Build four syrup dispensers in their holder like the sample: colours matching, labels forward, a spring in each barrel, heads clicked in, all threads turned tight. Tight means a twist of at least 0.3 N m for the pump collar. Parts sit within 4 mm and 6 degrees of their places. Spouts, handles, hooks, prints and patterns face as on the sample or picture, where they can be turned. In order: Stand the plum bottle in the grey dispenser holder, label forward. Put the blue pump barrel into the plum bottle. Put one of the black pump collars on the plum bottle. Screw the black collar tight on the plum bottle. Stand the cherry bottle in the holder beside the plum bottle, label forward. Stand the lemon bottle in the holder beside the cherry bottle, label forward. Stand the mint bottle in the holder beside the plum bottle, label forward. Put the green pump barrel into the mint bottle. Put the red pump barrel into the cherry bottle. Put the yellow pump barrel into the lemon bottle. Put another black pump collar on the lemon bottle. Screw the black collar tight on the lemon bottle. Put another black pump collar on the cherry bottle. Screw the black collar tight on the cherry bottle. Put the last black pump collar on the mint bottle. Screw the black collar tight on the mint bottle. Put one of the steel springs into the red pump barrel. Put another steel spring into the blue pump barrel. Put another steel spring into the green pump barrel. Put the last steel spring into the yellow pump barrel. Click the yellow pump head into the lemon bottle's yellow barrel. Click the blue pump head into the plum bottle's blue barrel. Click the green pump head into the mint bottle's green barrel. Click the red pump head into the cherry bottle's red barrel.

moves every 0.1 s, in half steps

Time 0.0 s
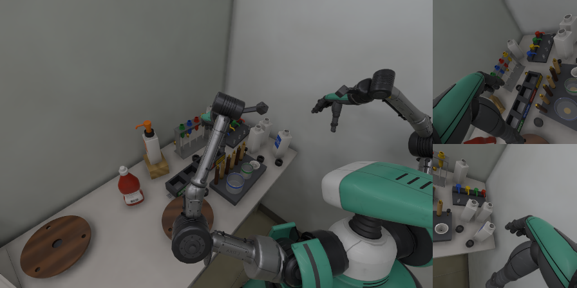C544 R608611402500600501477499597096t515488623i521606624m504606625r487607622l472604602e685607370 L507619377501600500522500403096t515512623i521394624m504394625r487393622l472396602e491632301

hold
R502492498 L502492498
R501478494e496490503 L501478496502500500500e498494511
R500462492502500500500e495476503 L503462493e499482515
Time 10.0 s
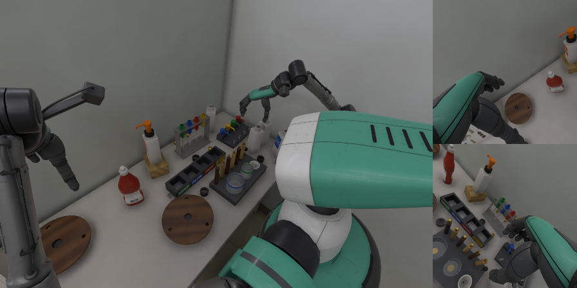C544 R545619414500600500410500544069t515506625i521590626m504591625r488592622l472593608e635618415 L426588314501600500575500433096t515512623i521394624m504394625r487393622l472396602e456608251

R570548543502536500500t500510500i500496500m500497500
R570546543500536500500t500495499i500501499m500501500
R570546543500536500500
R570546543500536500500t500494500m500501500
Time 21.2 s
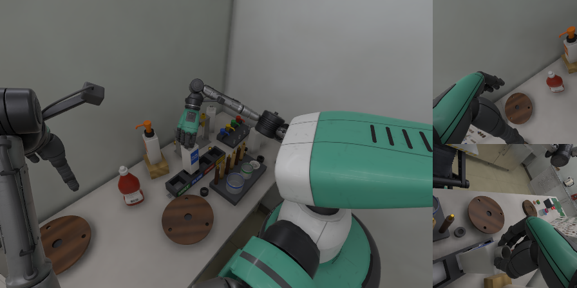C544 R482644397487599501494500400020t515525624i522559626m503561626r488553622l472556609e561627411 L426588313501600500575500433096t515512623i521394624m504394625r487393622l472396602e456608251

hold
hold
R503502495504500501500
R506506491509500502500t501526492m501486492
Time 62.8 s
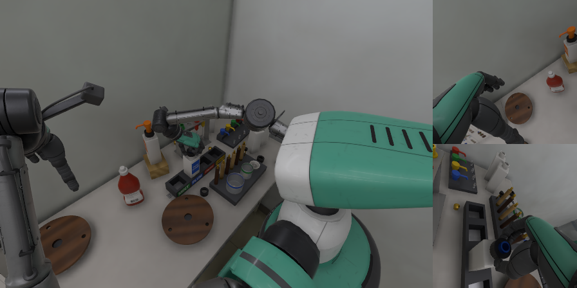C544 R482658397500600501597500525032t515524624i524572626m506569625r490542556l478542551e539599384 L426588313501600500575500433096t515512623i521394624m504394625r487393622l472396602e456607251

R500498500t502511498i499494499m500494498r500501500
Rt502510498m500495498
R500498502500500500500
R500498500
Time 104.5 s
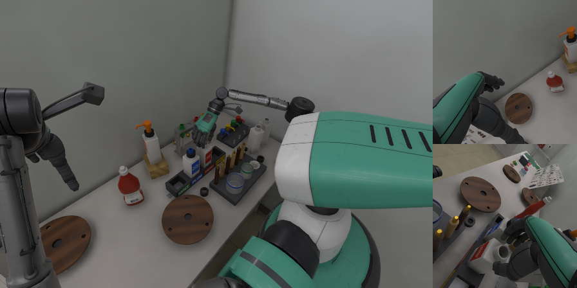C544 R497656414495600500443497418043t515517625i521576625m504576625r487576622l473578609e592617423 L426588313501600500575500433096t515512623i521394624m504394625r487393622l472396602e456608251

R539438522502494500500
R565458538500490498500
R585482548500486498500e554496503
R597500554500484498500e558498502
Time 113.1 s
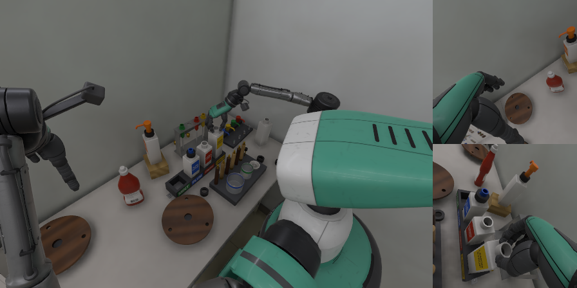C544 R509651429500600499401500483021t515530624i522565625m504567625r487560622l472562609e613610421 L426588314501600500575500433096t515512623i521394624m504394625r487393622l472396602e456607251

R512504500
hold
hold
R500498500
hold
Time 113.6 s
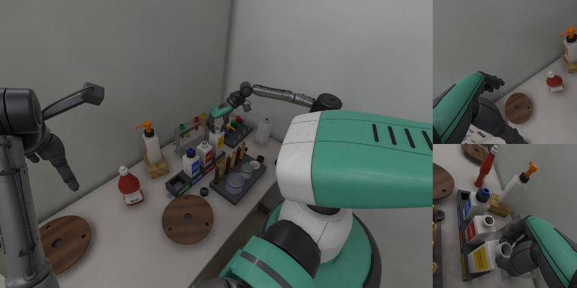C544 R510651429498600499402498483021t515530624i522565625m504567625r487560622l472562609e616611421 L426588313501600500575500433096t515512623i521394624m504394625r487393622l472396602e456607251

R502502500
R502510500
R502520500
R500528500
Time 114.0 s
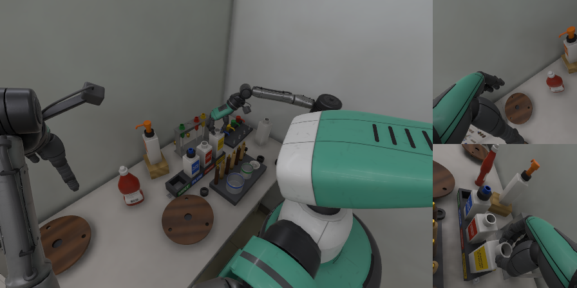C544 R510654429498600499402498483021t515530624i522565625m504567625r487560622l472562609e616612421 L426588313501600500575500433096t515512623i521394624m504394625r487393622l472396602e456607251

R500530500502502502500
R502528500
R502522500
R502514500
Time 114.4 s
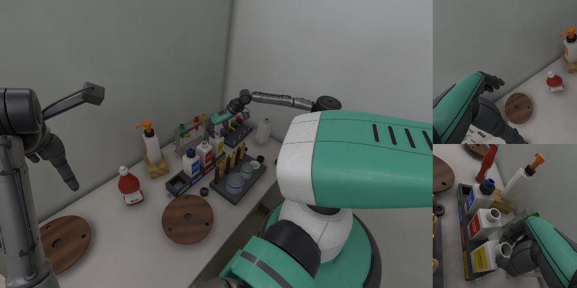C544 R510660429498600500401498484021t515530624i522565625m504567625r487560622l472562609e617613421 L426588313501600500575500433096t515512623i521394624m504394625r487393622l472396602e456607251

R500508500
hold
R500500500
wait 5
R500500500
hold
hold
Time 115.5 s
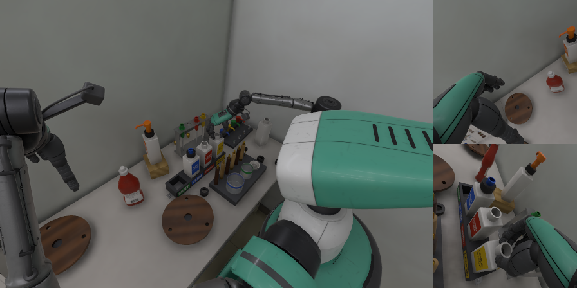C544 R510661429498600500401498484021t515529624i522565625m504567625r487560622l472562609e617614421 L426588313501600500575500433096t515512623i521394624m504394625r487393622l472396602e456607251

Rt501511497i499493498m500495498
Rt500501500i500500501m500499500
Rt500499500i500501500m500501500r500501500l500501500
Rt500499500i500502500m500502500r500502500l500502500
Rt500499500m500502500r500503500l500503500
Rt500498500i500503500m500503500r500504500l500504500
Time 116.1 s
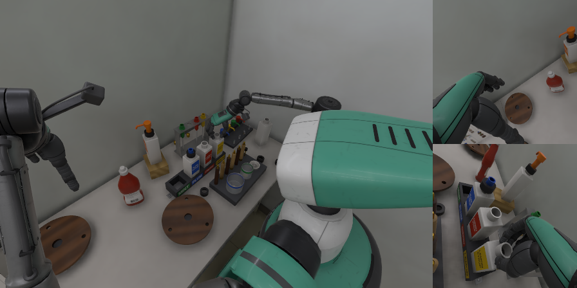C544 R510661429498600500401498484027t515527624i521567626m504570625r487563622l472565609e617614421 L426588313501600500575500433096t515512623i521394624m504394625r487393622l472396602e456607251

Rt500490500i500508500m500508500r500511500l500511500
Ri500508500m500506500r500511500l500512500
Rt500494500r500510500l500510500
hold
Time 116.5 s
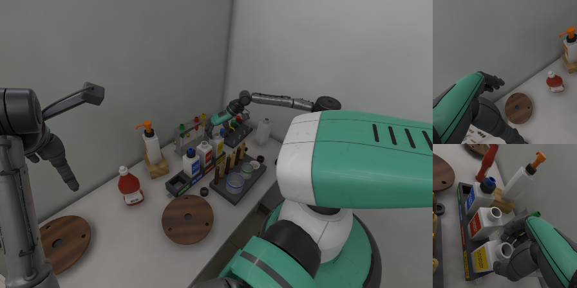C544 R510661429498600500401498484042t514518624i521575626m504576625r487575622l472578610e617614421 L426588313501600500575500433096t515512623i521394624m504394625r487393622l472396602e456607251

hold
hold
R500492500
R500476500
R507456503500506500500t501500500
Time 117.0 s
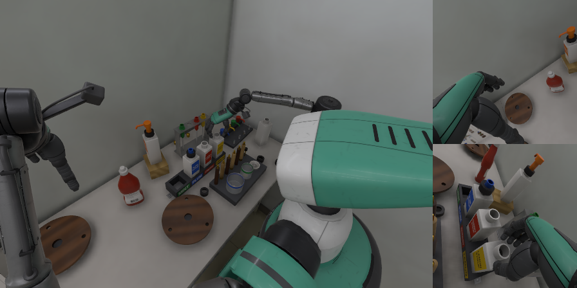C544 R510658429498600500401498484043t514518624i521576626m504576625r487576622l472578610e617613421 L426588314501600500575500433096t515512623i521394624m504394625r487393622l472396602e456607251

R518442509500520500500
R532448518500538500500
R546468527500554500500
R556488533500566498500
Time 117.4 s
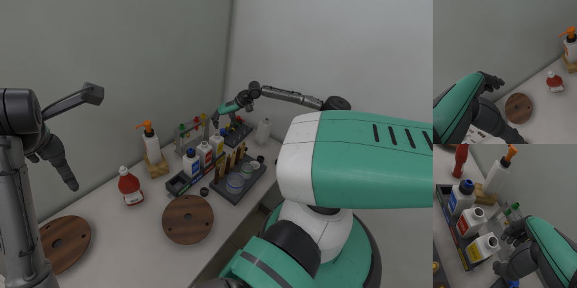C544 R518649434498600500401497515043t515518624i521576626m504576625r487576622l472578610e624612419 L426588313501600500575500433096t515512623i521394624m504394625r487393622l472396602e456607251

R561496536500570498500
R561500536500572500500
R561500536500574500500
R561500536500574498500
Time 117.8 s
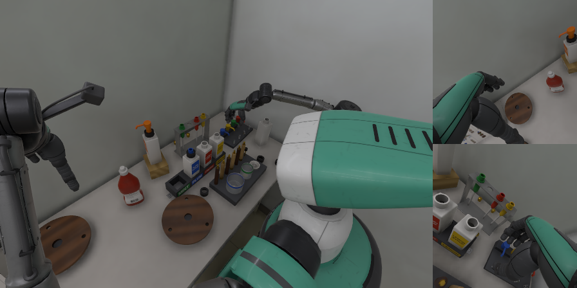C544 R531649441498600501423498563043t515518624i521576626m504576625r487576622l472578610e634614415 L426588313501600500575500433096t515512623i521394624m504394625r487393622l472396602e456607251

R561500536500574498500
R560502535500572498500
R563502536500572498500
R563502536500574498500
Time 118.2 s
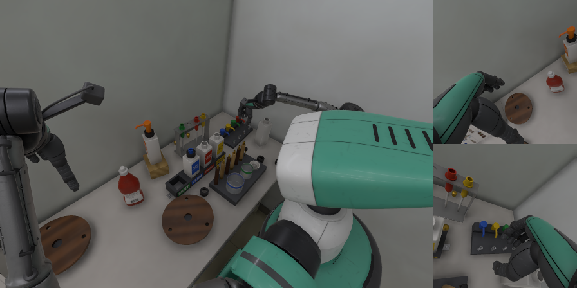C544 R544649449498600501466498594043t515518624i521576626m504576625r487576622l472578610e638615413 L426588313501600500575500433096t515512623i521394624m504394625r487393622l472396602e456607251

R561502536498574498500
R561502536498574498500
R561502536497574496500
R561502538499574496500
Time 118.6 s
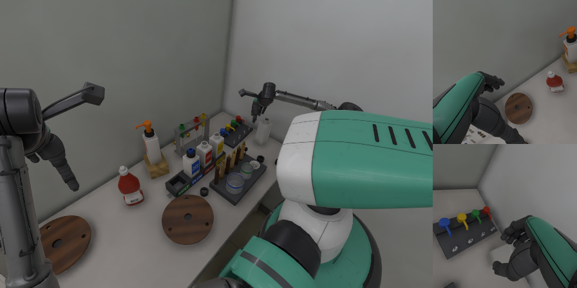C544 R557649457498600501520500598043t515518624i521576626m504576625r487576622l472578610e637615414 L426588313501600500575500433096t515512623i521394624m504394625r487393622l472396602e456607251

R561502536499572496500
R561502536498572498500
R561502536498572498500
R554504532500566498500
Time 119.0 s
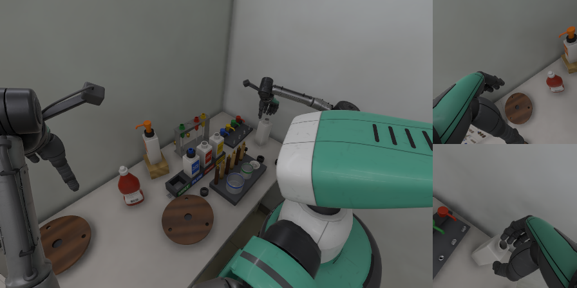C544 R570650464499600500566500575043t515518624i521576626m504576625r487576622l472578610e633615415 L426588313501600500575500433096t515512623i521394624m504394625r487393622l472396602e456607251

R546508527500556498500
R533514520500540498500
R521522512500524498500
R511522506500512500500
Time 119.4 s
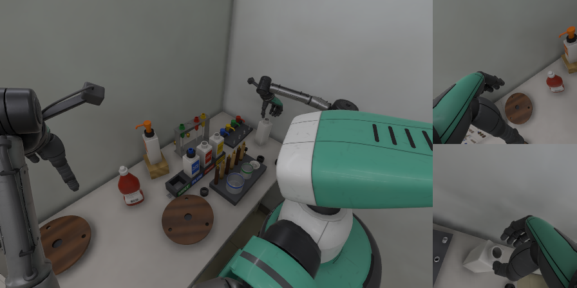C544 R577654468500600500583500555043t515518624i521576626m504576625r487576622l472578610e631614416 L426588313501600500575500433096t515512623i521394624m504394625r487393622l472396602e456607251

R504514501
hold
Re498482500
hold
R500492500500498500500e502490500
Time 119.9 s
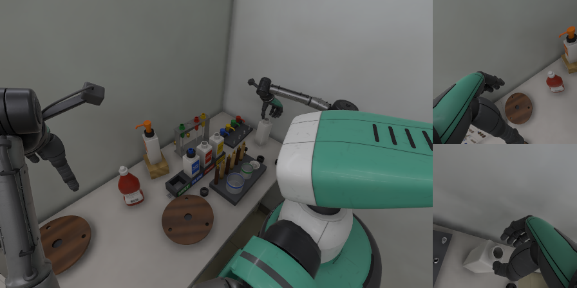C544 R577655468499600500584500555043t515518624i521576626m504576625r487576622l472578610e632614416 L426588313501600500575500433096t515512623i521394624m504394625r487393622l472396602e456607251

R500478500500492500500e504488499
R500470500500480500500e511492496
R500478498500464500500e525504491
R500486498500450500500e538512484
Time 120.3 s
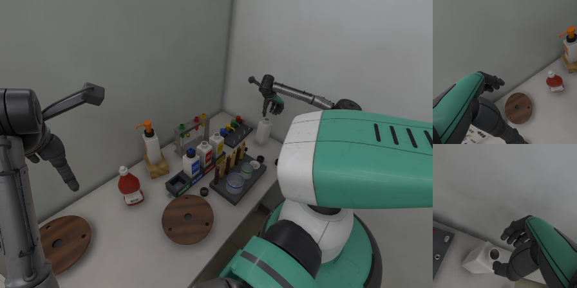C544 R577650468499600500575500566043t515518624i521576626m504576625r487576622l472578610e634613415 L426588313501600500575500433096t515512623i521394624m504394625r487393622l472396602e456607250

R500496498500436500500e548520476
R502498498500428500500
R502498498500426500500
R502500498500426500500
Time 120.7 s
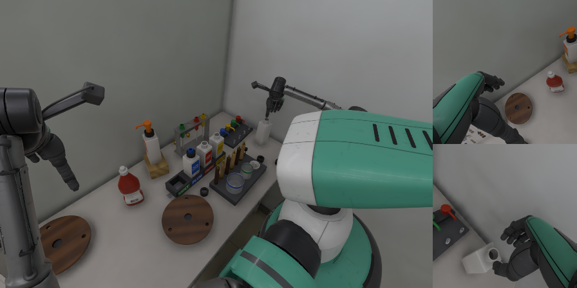C544 R577649468500600500534500594043t515518624i521576626m504576625r487576622l472578610e645617409 L426588313501600500575500433096t515512623i521394624m504394625r487393622l472396602e456607251

R500500498500424502500
R500500498498424502500e539530461
R502498500500424500500
R500500498500426500500
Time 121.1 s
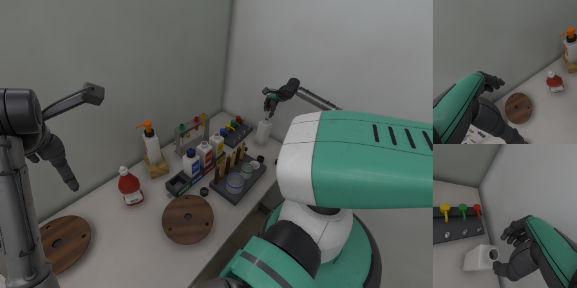C544 R577649467500600500479500598043t515518624i521576626m504576625r487576622l472578610e653623401 L426588313501600500575500433096t515512623i521394624m504394625r487393622l472396602e456607251

R500500498500426502500
R502502498498432502500e511516485
R502504500500442500500
R500514500500456500500
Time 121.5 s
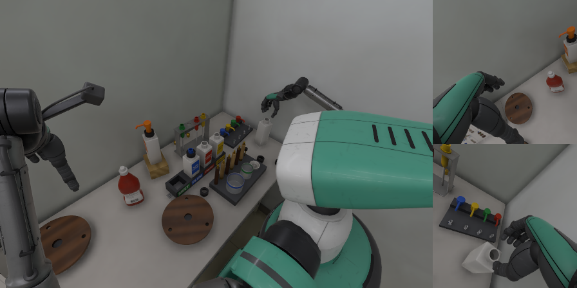C544 R577650467500600500436500577043t515518624i521576626m504576625r487576622l472578610e656626398 L426588313501600500575500433096t515512623i521394624m504394625r487393622l472396602e456607251

R500524500500472500500
R502524500500486500500
hold
hold
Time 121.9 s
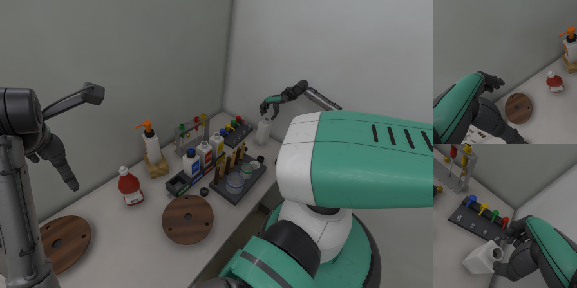C544 R577654467500600500426500567043t515518624i521576626m504576625r487576622l472578610e656626397 L426588313501600500575500433096t515512623i521394624m504394625r487393622l472396602e456607251

hold
R500508500
R500518498500500502500
R502528498
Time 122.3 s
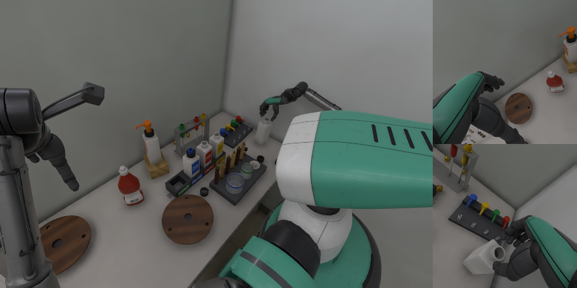C544 R577656467500600501426499567043t515518624i521576626m504576625r487576622l472578610e657626397 L426588313501600500575500433096t515512623i521394624m504394625r487393622l472396602e456607251

R502534500
R502532500
R500522500
R500510500
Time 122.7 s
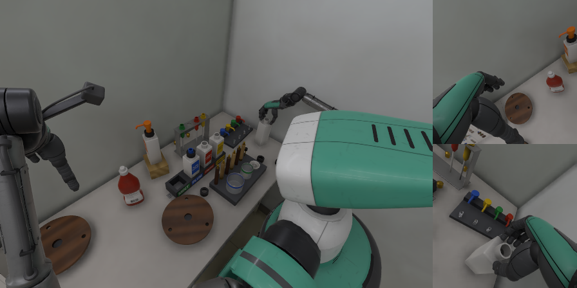C544 R577662467499600501426499567043t515518624i521576626m504576625r487576622l472578610e658627396 L426588313501600500575500433096t515512623i521394624m504394625r487393622l472396602e456607251

hold
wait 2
R500500500t500505500i500494500m500495500r500495500l500496500
hold
Ri500494500m500495500r500494500l500496500
